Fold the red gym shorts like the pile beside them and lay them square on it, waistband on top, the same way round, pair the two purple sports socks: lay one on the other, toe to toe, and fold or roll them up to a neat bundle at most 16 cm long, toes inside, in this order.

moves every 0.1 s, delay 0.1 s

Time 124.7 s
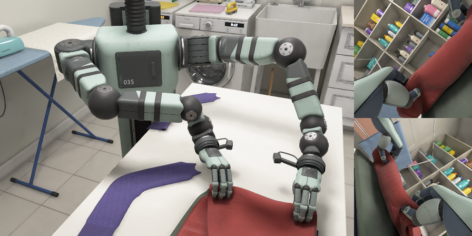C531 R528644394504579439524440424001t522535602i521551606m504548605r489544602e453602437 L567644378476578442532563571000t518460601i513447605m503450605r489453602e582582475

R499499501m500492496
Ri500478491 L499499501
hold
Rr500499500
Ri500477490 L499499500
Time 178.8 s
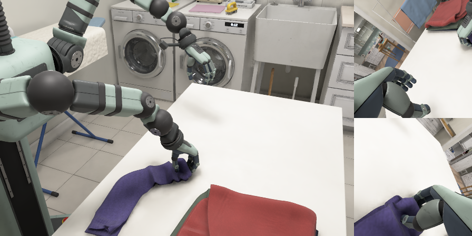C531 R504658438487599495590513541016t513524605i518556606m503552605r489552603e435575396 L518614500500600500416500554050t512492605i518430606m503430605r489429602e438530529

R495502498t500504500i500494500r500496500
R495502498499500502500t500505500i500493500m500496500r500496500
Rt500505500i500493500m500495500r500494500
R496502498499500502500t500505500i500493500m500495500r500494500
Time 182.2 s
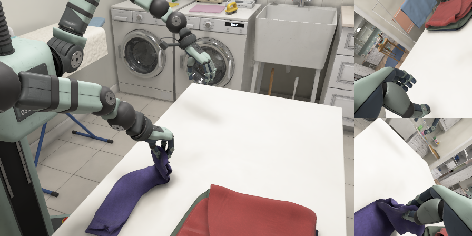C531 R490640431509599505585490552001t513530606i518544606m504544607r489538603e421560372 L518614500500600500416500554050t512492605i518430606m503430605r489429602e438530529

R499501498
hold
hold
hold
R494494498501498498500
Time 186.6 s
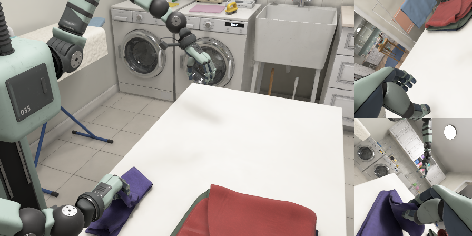C531 R463650401528579555536439570000t514532605i518545606m504544607r489538603e387589338 L518614500500600500416500554050t512492605i518430606m503430605r489429602e438530529

R497510494503498498500
R497505497
hold
R499500501
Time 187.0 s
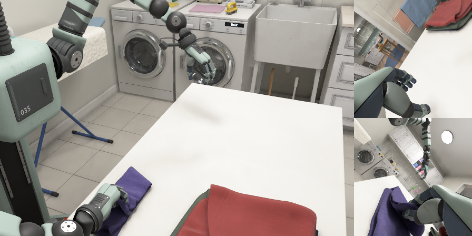C531 R462654399528576558533435569000t514532605i518545606m504544607r489538603e388593337 L518614500500600500416500554050t512492605i518430606m503430605r489429602e438530529

hold
Rt504536480
R499498500497500501500t502528487i497482492m500490494r500503500
R499497500494500503500t500515494i499491496m500495496r500504500
R499496501493499503500t499501499i499501499m500503498r501505499
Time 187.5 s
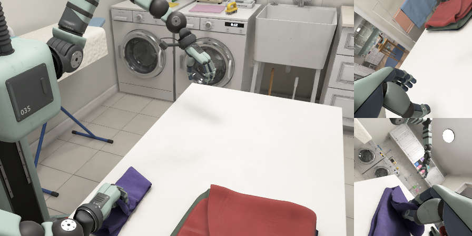C531 R462654399527579555535439571001t514532605i520545606m503544607r489540602e388591338 L518614500500600500416500554050t512492605i518430606m503430605r489429602e438530529

R499497500492499504500t499504499i498498499m500499498r500504500e501489501
R499497499492500504500t499501499i498501498m500502498r500506500
R499497499493500503500t499502499i499499498m500501499r500504500
R498498499493500503500t499498499i499503498m500505499r500506500
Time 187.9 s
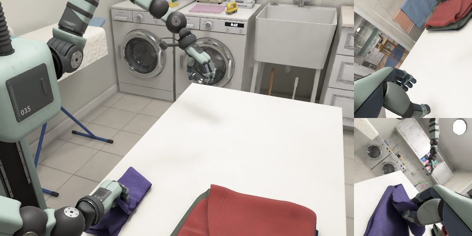C531 R462653398522586546537449577004t513531605i518548605m503547605r490546602e388586338 L518614500500600500416500554050t512492605i518430606m503430605r489429602e438530529

R498498498493500504500t499500499i499501499m500502499r500502500
R498498496493500503500t500496499i499504499m500504500r500505500
R497499495493500503500t500497500i500503501r500503500
R495499492493500503500t500494500i501505501m500505501r500506500
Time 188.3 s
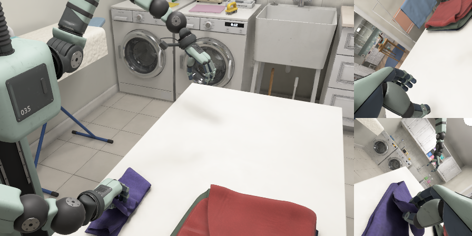C531 R461653396518591537539459582010t512528604i517551604m503551605r490551602e388581339 L518614500500600500416500554050t512492605i518430606m503430605r489429602e438530529

R494499489494500503500t500492500i501507501m500507500r500508500
R493499487494500503500m500506500
R493499486494500503500t501499500i500501500m500501500r500501500
R493499486494500503500t501498500i500502500m500502500r500501500
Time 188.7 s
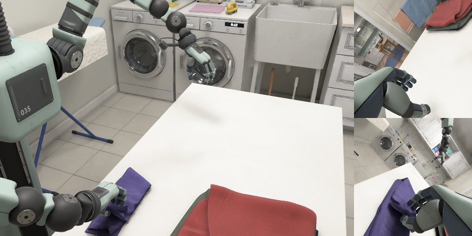C531 R459653392514594530541467585023t512522604i518557605m503557605r490558602e387577339 L518614500500600500416500554050t512492605i518430606m503430605r489429602e438530529

R493499486494500503500r500501500
R494499489494500503500
R495499492494500502500t500498500i500502500m500502500r500502500
R497499497494500502500t500498500r500502500
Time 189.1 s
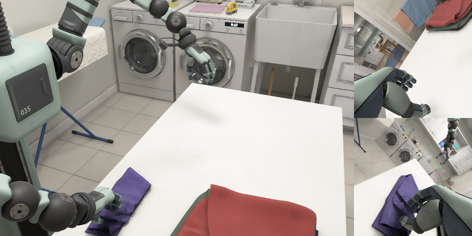C531 R456653386510597521542477588026t513520604i518559605m503559605r490559602e385573340 L518614500500600500416500554050t512492605i518430606m503430605r489429602e438530529

R498497500494501503500t500497500i500502500m500502500r500503500
R498494502494501503500t500497500i500503500m500503500r500503500
R499490502494501503500i500502500m500502500
R499487502495501503500t500496500i500503500m500503500r500503500
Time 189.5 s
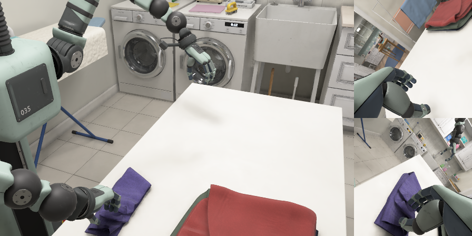C531 R456650386506599513544486589032t513517604i518562605m503562605r489562602e386568342 L518614500500600500416500554050t512492605i518430606m503430605r489429602e438530529

R498485502495501503500t500498500r500502500
R498483503494502503500t500496500i500504500m500504500r500504500
R499481503494502502500t500498500i500502500m500502500r500502500
R499479504495501502500t500495500i500504500m500504500r500504500
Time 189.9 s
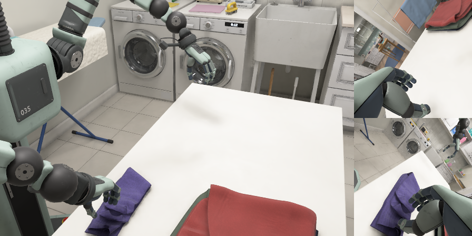C531 R456645386503600505547494588038t513514604i518565605m503565605r489565602e386563343 L518614500500600500416500554050t512492605i518430606m503430605r489429602e438530529

R499480504495501503500
R499487503
hold
hold
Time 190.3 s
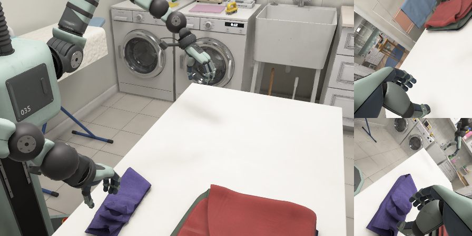C531 R455638387500600500548500588045t512511604i518568605m503568605r489568602e386557347 L518614500500600500416500554050t512492605i518430606m503430605r489429602e438530529

hold
hold
R502500509499501500500i500501500r500501500
R505500517m500501500
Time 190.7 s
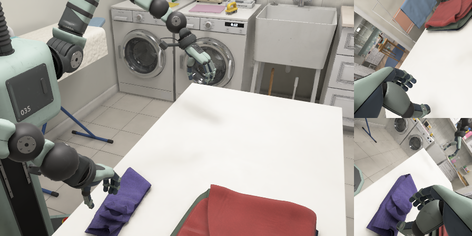C531 R456638388500600500548500588045t512510604i518568605m503568605r489568602e386557347 L518614500500600500416500554050t512492605i518430606m503430605r489429602e438530529

R507500523e516500506
R508500525499500500500t500499500i500501500m500501500r500501500e518500508
R509500526498501501500e520498511
R509501526i500501500m500501500r500501500
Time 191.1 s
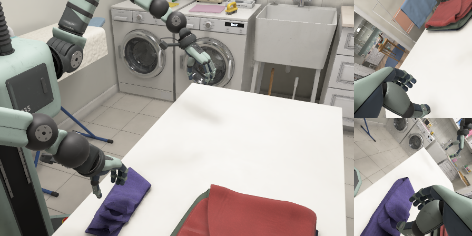C531 R460639399499600498549502587046t512510604i518569605m503569605r489569602e394556351 L518614500500600500416500554050t512492605i518430606m503430605r489429602e438530529

R509502526499501500500t500499500i500501500r500501500
R509503526499501500500i500501500m500501500r500501500
R509502525498501500500t500498500i500501500m500501500r500501500
R508503524498501501500i500501500
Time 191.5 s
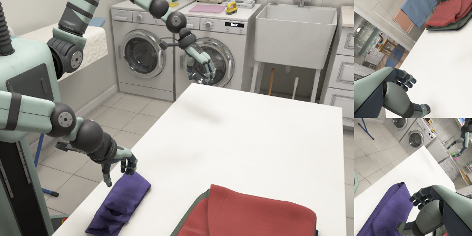C531 R463640408498600497550504587048t512509604i518570605m503570605r489570602e400555355 L518614500500600500416500554050t512492605i518430606m503430605r489429602e438530529

R507504522498501501500i500501500m500502500r500501500
R506504520i500501500r500501500
R505505517499501500500i500501500r500501500
R504507515499501500500
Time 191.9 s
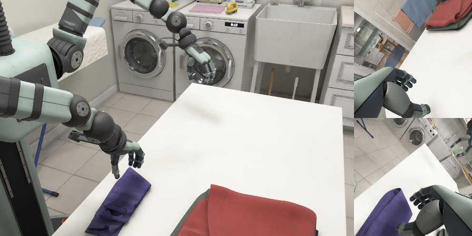C531 R467642418496600494551507586051t512508604i518571605m503571605r489571602e409555363 L518614500500600500416500554050t512492605i518430606m503430605r489429602e438530529

R503510513499500500500
R503512511
R502515509499500500500
R501516508
